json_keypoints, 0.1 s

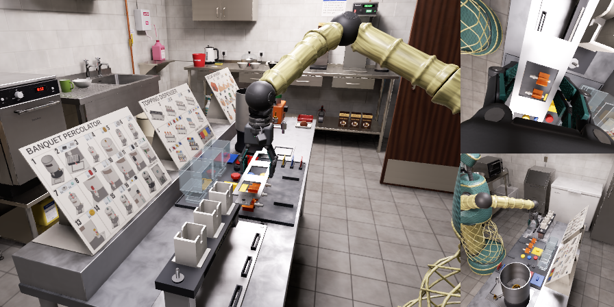R 742 -63 196, -1 0 -100, 100 -7 -1, 76. Base. Camera 642 829 614, 19 -91 -38, -98 -21 0
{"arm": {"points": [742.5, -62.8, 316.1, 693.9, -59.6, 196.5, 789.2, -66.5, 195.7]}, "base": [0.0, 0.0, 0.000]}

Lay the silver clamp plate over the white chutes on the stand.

{"arm": {"points": [763.0, -15.4, 332.8, 721.2, -11.7, 212.8, 804.5, -18.5, 212.7]}, "base": [0.2, 0.0, 0.001]}
